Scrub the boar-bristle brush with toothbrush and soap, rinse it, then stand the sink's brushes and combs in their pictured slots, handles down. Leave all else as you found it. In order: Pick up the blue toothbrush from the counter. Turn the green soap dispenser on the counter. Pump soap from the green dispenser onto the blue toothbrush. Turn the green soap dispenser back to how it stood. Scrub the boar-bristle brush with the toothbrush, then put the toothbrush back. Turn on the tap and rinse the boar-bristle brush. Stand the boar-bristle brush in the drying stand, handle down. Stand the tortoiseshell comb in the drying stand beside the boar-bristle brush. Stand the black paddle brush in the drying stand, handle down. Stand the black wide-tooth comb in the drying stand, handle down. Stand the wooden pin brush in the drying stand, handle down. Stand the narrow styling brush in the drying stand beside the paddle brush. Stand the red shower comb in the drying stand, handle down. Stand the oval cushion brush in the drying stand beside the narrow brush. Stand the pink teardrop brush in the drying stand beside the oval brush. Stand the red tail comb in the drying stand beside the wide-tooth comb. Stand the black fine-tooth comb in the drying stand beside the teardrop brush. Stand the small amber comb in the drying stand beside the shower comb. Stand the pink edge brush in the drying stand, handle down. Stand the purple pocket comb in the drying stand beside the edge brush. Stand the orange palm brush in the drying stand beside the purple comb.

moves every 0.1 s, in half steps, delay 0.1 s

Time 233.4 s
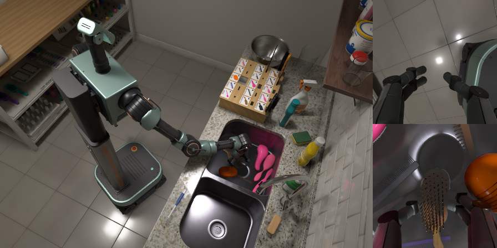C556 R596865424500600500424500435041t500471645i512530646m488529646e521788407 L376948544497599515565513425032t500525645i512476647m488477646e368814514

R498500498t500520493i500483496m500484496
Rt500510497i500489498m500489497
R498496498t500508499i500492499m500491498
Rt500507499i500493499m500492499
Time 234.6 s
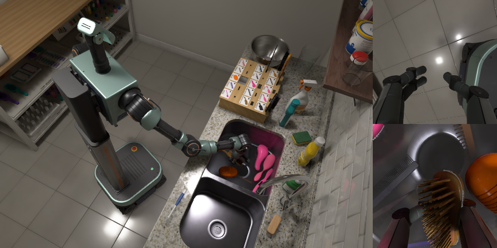C556 R596866424500600500424500435000t500496641i512504643m488504643e521788407 L376948544497599515565513425032t500525645i512476647m488477646e368814514

hold
hold
R498494500
R498482500
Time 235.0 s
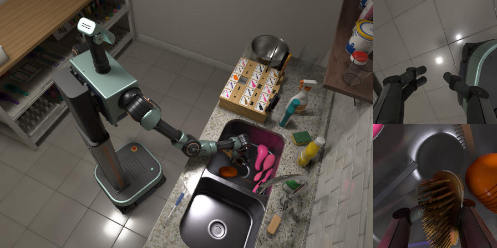C556 R596866424500600500424500435000t500496641i512504643m488504643e521788407 L376948544497599515565513425032t500525645i512476647m488477646e368814514

R500468500t500514493i500491497m500490496
R500448500500500498500
R505430505499496496500
R522410520497484484500
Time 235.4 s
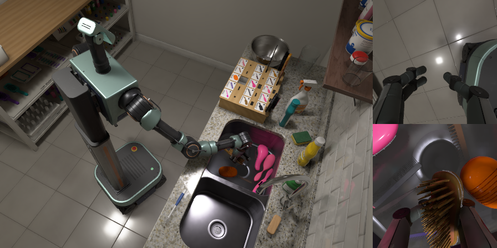C556 R597861424500600500424500435000t500496642i512504643m488504643e521788404 L376948544497599515565514425032t500525645i512476647m488477646e368814514

R539396538495474472500
R543388547492468465500
R540384550491466463500
R534384551491464461500
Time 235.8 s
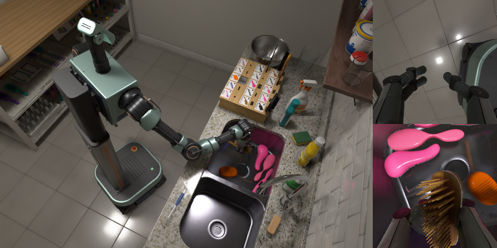C556 R605838432521598497438510422000t500496642i512504643m488503643e521785400 L376948544497599515565514425032t500525645i512476647m488477646e368814514

R528386552491466459500
R522384555491468459500
R517382558492468459500
R513382559491468459500
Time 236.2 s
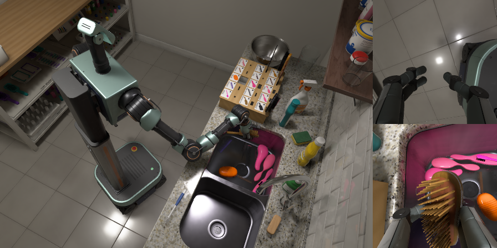C556 R612814443548588498463518409000t500496642i512504643m488503643e522784399 L376948544497599515565514425032t500525645i512476647m488477646e368814514

R508384557491470459500
R509384559492472457500
R506390558492472457500
R503408548494478465500
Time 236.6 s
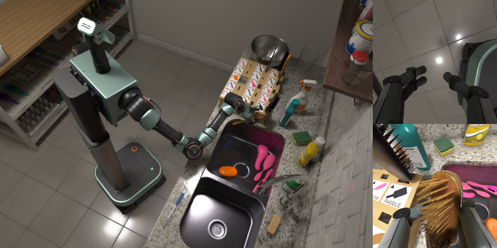C556 R615791455571570505489519402000t500496642i512504643m488503643e523784401 L376948544497599515565513425032t500525645i512476647m488477646e368814514

R501426538495482470500
R500460522499490484500
hold
hold
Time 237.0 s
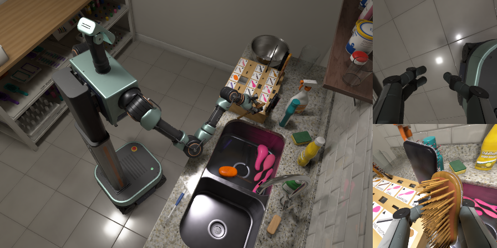C556 R616778462581557512502517401000t500496642i512504643m488503643e523785404 L376948544497599515565513425032t500525645i512476647m488477646e368814514

R500498498500500498500
hold
hold
R496498499
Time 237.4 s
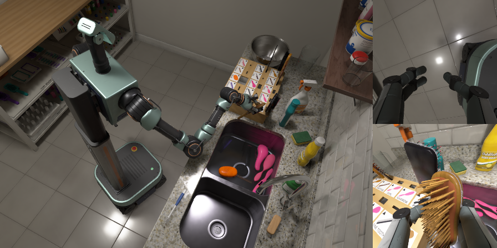C556 R616778462582557512503516401000t500496642i512504643m488503643e523785404 L376948544497599515565513425032t500525645i512476647m488477646e368814514

hold
hold
hold
R501476514500494490500
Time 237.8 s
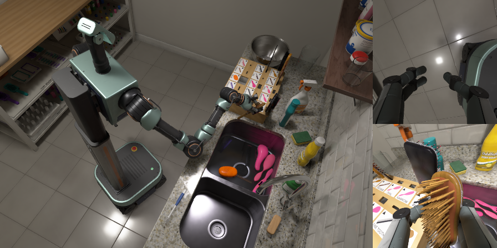C556 R616778462582557512503517401000t500496642i512504643m488503643e523785404 L376948544497599515565513425032t500525645i512476647m488477646e368814514

R502452532498486476500
R503424548493482463500
R504406558489482453500
R504406564497482448500
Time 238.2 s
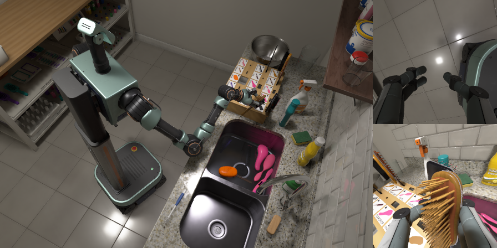C556 R618767469589541518514512402000t500496642i512504643m488503643e523786406 L376948544497599515565514425032t500525645i512476647m488477646e368814514

R504420566504480446500
R501454561512480453500
R499484551514482463500
R496512531510488478500
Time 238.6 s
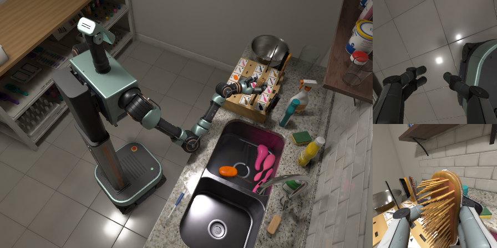C556 R619753481595512529528506404000t500496642i512504643m488503643e520791415 L376948544497599515565513425032t500525645i512476647m488477646e368814514

R496524511
R496518501
hold
hold
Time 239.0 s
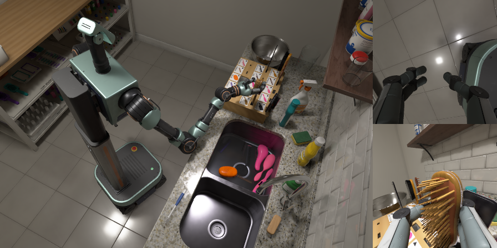C556 R619757485594501534534507406000t500496642i512504643m488503643e516795415 L376948544497599515565513425032t500525645i512476647m488477646e368814514

hold
hold
hold
R497496496
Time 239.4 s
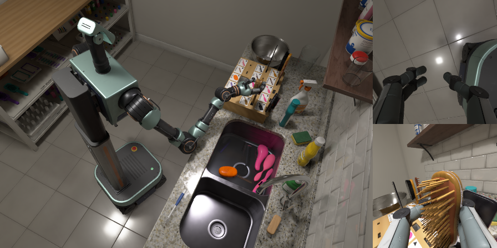C556 R619757486594501534534507406000t500496642i512504643m488503643e516795415 L376948544497599515565513425032t500525645i512476647m488477646e368814514

hold
hold
hold
hold
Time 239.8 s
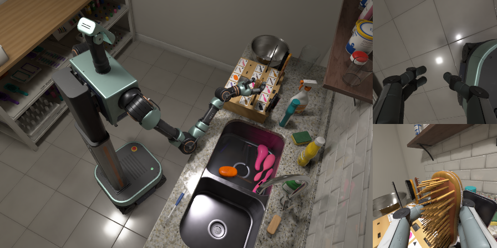C556 R619757485594501534534507406000t500496642i512504643m488503643e516795414 L376948544497599515565513425032t500525645i512476647m488477646e368814514

R496500501500498500500
R496502501500494500500
R494504501500492500500
R494504501500492500500
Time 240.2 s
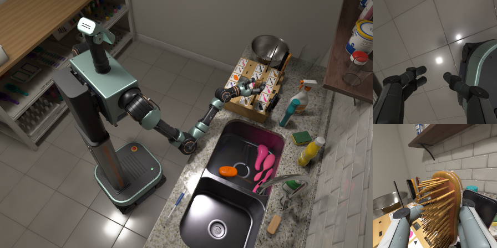C556 R619757486593501536536507407000t500496642i512504643m488503643e516795414 L376948544497599515565513425032t500525645i512476647m488477646e368814514

R494506501
R498508500
R498510500
R498510498
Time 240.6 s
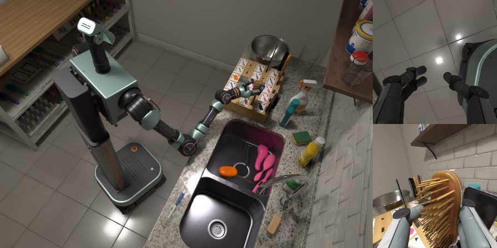C556 R618759486592501539539507408000t500496642i512504643m488503643e516794411 L376948544497599515565513425032t500525645i512476647m488477646e368814514

R496508499
R498504498
hold
hold
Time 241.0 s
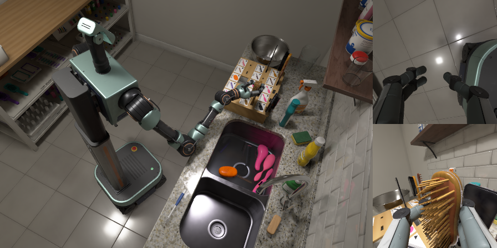C556 R618761486592501539539507408000t500496642i512504643m488503643e515795411 L376948544497599515565513425032t500525645i512476647m488477646e368814514

hold
R496508499
R496522499
R496540501498500500500
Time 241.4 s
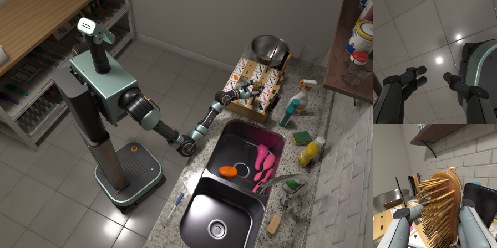C556 R618762486592501539539507408000t500496642i512504643m488503643e515795411 L376948544497599515565513425032t500525645i512476647m488477646e368814514

R498544498
R497536494502500498500
R495518493508500497500
R495508493508500497500
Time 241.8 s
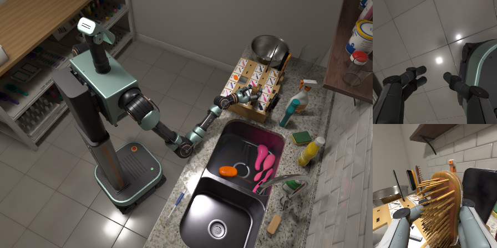C556 R618771485592500539539507408000t500496642i512504643m488503643e512798410 L376948544497599515565513425032t500525645i512476647m488477646e368814514

R495506493508500497500
R494508491508500497500
R492508491508500497500
R494508491508500497500
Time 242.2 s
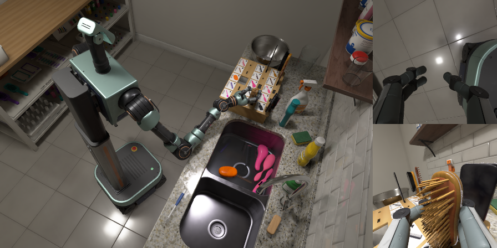C556 R617773484592496539539512409000t500496642i512504643m488503643e510799408 L376948544497599515565513425032t500525645i512476647m488477646e368814514

R495504493506500497500
R497504494506500497500
R495502497t500512494i500493497m500492497
Rt500504498i500498499m500497499
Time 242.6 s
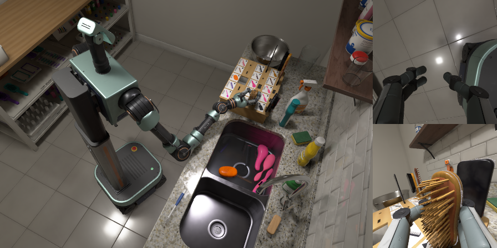C556 R617774483592492539540515409000t500496642i512504643m488503643e508800406 L376948544497599515565513425032t500525645i512476647m488477646e368814514

R498498498t500499500i500501500m500501500
Rt500498500i500502500m500502500
Rt500497500i500503500m500503500
Rt500497500i500504500m500504500
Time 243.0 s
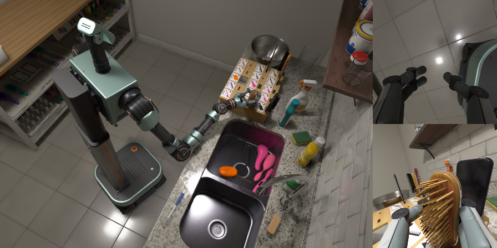C556 R616775483592492539540515409000t500494642i512505643m488505643e508800406 L376948544497599515565513425032t500525645i512476647m488477646e368814514

Rt500486502i500514502m500515502
Rt500477503i500523503m500523503
Rt500471503i500529503m500529503
Rt500473501i500528501m500527501
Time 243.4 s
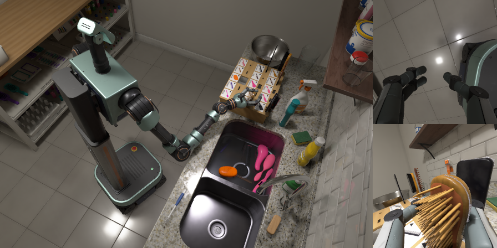C556 R616775483592492539540515409028t500476645i512522646m488522646e508800406 L376948544497599515565513425032t500525645i512476647m488477646e368814514

Rt500482500i500519500m500519500
Rt500490500
Rt500496500
Ri500502500
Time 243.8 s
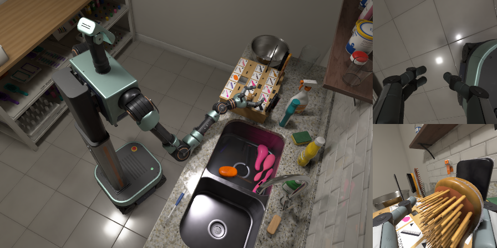C556 R616775483592492539540515409073t500454646i512545647m488545646e508800406 L376948544497599515565513425032t500525645i512476647m488477646e368814514

hold
hold
hold
hold
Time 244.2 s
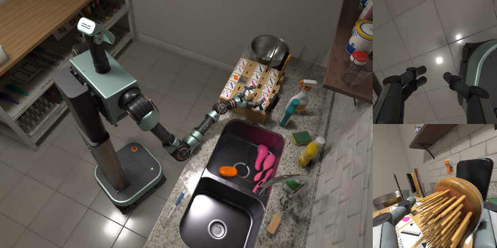C556 R616775483592492539540515409075t500453646i512546647m488545646e508800406 L376948544497599515565513425032t500525645i512476647m488477646e368814514

R492498489
R487498482
R475486474
R467470474
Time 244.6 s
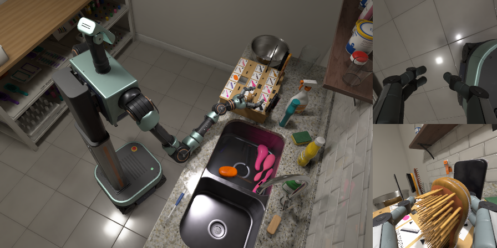C556 R615775480592492539540515409075t500453646i512546647m488546646e507799403 L376948544497599515565513425032t500525645i512476647m488477646e368814514

R463452478
R467438484
R476422490
R488414490500502500500t500496500i500504500m500504500
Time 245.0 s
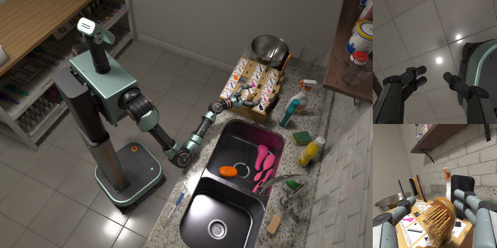C556 R608765476592492539540515409075t500453646i512546647m488546646e509794394 L376948544497599515565513425032t500525645i512476647m488477646e368814514

R507432472492508510500t500487500i500512500m500513500
R523460449482518522500t500481500i500520500m500520500
R535488426474524533500i500516500
R537508412468528538500t500491500
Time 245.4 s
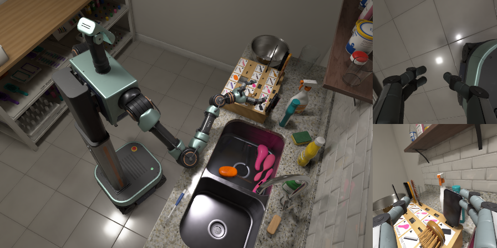C556 R610754471594501534533512406098t500442646i512557647m488557647e517782388 L376948544497599515565513425032t500525645i512476647m488477646e368814514

R536522406463528543500
R528534409460526546500t500499500
R517552424458520548500
R506572442458510548500
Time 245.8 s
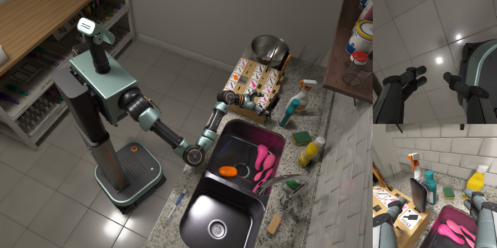C556 R618760450592539508512492401115t500433646i512566647m488566647e524770385 L376948544497599515565513425032t500525645i512476647m488477646e368814514

R493590463460496550500
R482602477465486551500
R469602487471478552500
R464598492477476551500
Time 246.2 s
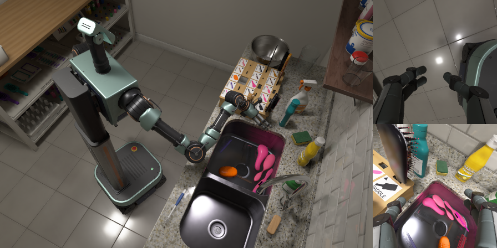C556 R616780442572569497523472407115t500433646i512566647m488566647e525774391 L376948544497599515565513425032t500525645i512476647m488477646e368814514

R466582494484476546500
R473562497488482535500
R483530497493490518500
R490510500497496507500
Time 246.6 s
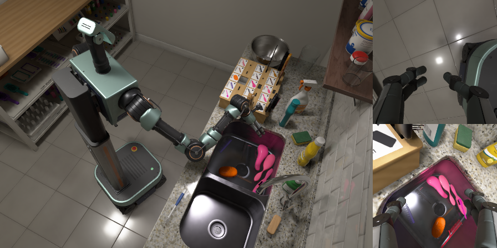C556 R609797442549587497545472415115t500433646i512566647m488566647e525777395 L376948544497599515565514425032t500525645i512476647m488477646e368814514

R496498499
hold
B500499499
B504492494
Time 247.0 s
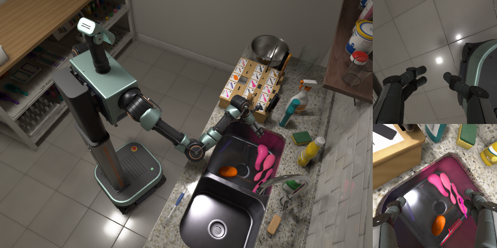C556 R609797441548588497546472415115t500433646i512566647m488566647e525777395 L376948544497599515565513425032t500525645i512476647m488477646e368814514

B510478486
B516463476
R511508494502500502500 B520453470
B522449467
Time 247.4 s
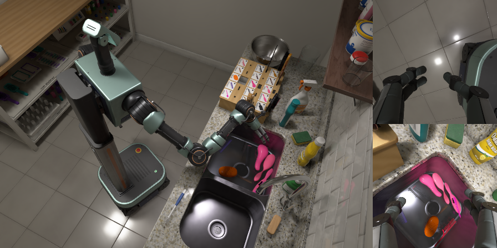C556 R617796428549587495541472413115t500433646i512566647m488566647e531777388 L389949541498599515561513422032t500525645i512476647m488477646e378814512

B520453470
R494494501 B515464477
B508481487
hold
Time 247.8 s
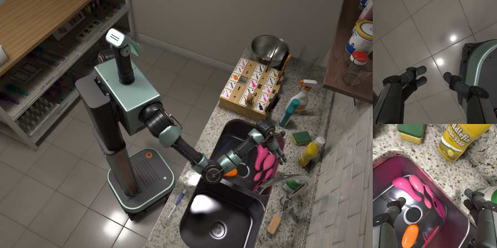C556 R634798402547588492535474410115t500433646i512566647m488566647e543777369 L414948534498599516555514417032t500525645i512476647m488477646e401814506

hold
hold
hold
hold
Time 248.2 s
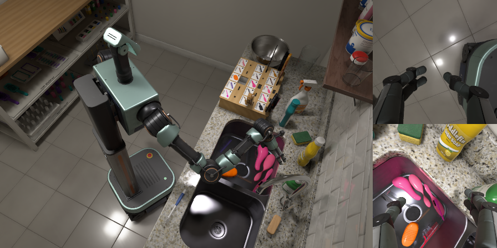C556 R631796403548587492534473410115t500433646i512566647m488566647e543777367 L413948534499599515554513417032t500525645i512476647m488477646e403814505

hold
hold
hold
hold
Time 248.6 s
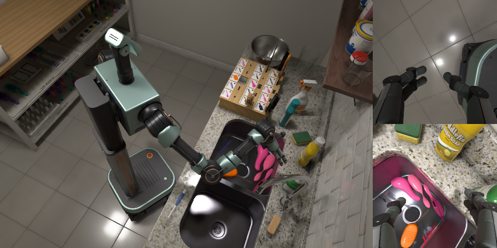C556 R633797402547588492534473410115t500433646i512566647m488566647e544777367 L414948534499599515554514417032t500525645i512476647m488477646e403814505

hold
R487518496498496511500
R473540495496490521500
R456564492492482534500
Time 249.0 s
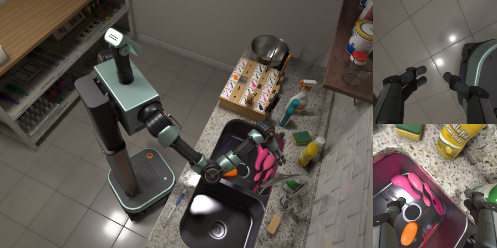C556 R631800402544590492537474411115t500433646i512566647m488566647e544777367 L414948534499599515554513417032t500525645i512476647m488477646e403814505

R447580489491478542500
R450590481493476542500
R462592472497476537500
R474598460500474533500
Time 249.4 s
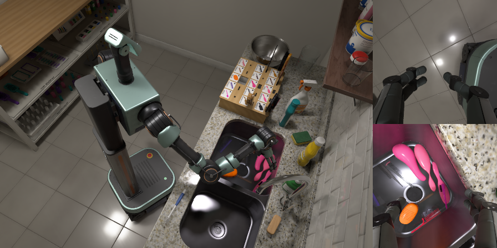C556 R621817399519598492556483419115t500433646i512566647m488566647e542780369 L414948534499599515554513417032t500525645i512476647m488477646e403814505

R487600452503472526500
R496598446505472517500
R499594447506474513500
R498578456505480507500
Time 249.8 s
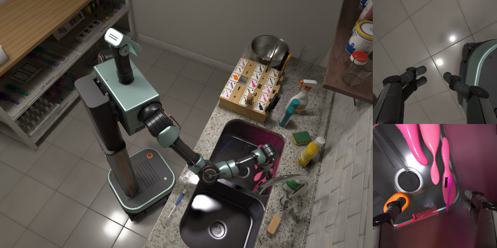C556 R619838390503600497573496432115t500433646i512566647m488566647e541782369 L414948534499599515554513417032t500525645i512476647m488477646e403814505

R500560467505486503500
R501530482502492500500
hold
hold
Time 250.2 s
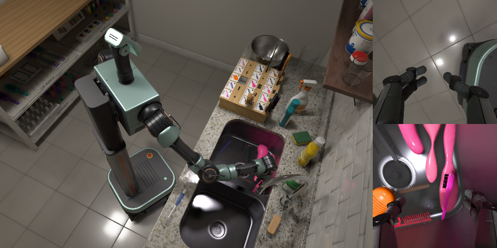C556 R619849384500600500579500439115t500433646i512566647m488566647e540784371 L414948534499599515554514417032t500525645i512476647m488477646e403814505

hold
hold
R498514500
R498534502
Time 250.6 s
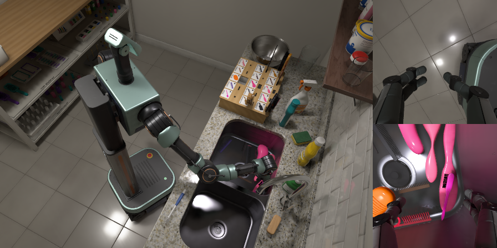C556 R619849384500600500579500439115t500433646i512566647m488566647e540784370 L414948534499599515554514417032t500525645i512476647m488477646e403814505

R499548504
R499548504500500500500
R496538503
R492524503
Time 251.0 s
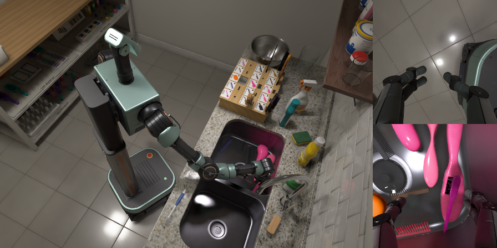C556 R619859384500600500579500439115t500433646i512566647m488566646e541786375 L414948534499599515554513417032t500525645i512476647m488477646e403814505

R489510506
R486500511
R482496513
R480496514
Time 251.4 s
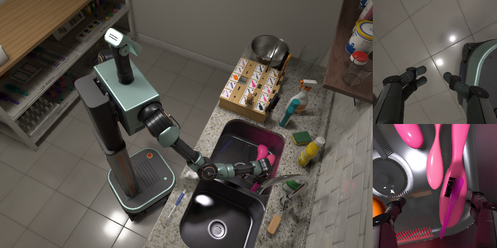C556 R617861386500600500579500438115t500433646i512566647m488566646e540787375 L414948534499599515554514417032t500525645i512476647m488477646e403814505

R478498514
R478498514
R477498516
R477496516
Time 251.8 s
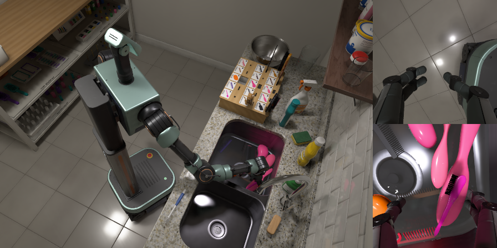C556 R613861389500600500579500439115t500433646i512566647m488566646e536789373 L414948534499599515554513417032t500525645i512476647m488477646e403814505

R478498514
R485496509
R496490503
R507480495500502500500
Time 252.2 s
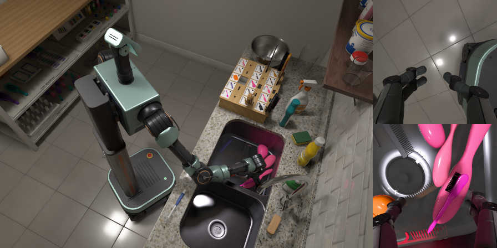C556 R610861391500600500579500439115t500433646i512566647m488566646e534791371 L414948534499599515554513417032t500525645i512476647m488477646e403814505

R513458496498508498500
R522440498495520497500t500504500i500496500m500495500
R541438503490542492500t500512500i500488500m500488500
R558448504486560488500m500488500
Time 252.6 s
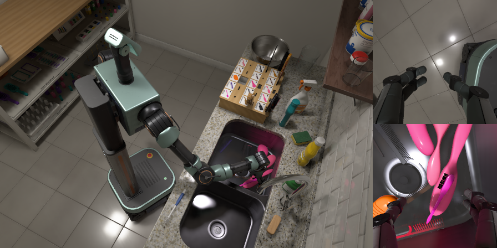C556 R614852390502600498572497431110t500436646i512564647m488563647e536788370 L414948534499599515554514417032t500525645i512476647m488477646e403814505

R556462506487558486500t500508500i500489500m500488500
R542470505490546488500t500505500i500489500m500488500
R520482500493526493500t500504500i500488500m500488500
R506492499497510496500t500506500i500488500m500488500
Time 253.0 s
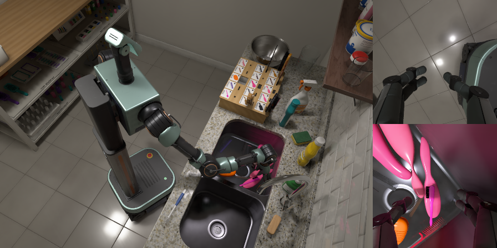C556 R624845391507599488542486410085t500446646i512549647m488548647e542786379 L414948534499599515554513417032t500525645i512476647m488477646e403814505

R498498500t500508500i500488500m500488500
R498498500t500509500i500488500m500488500
Rt500509500i500489500m500490500
Rt500508500i500495500m500495500
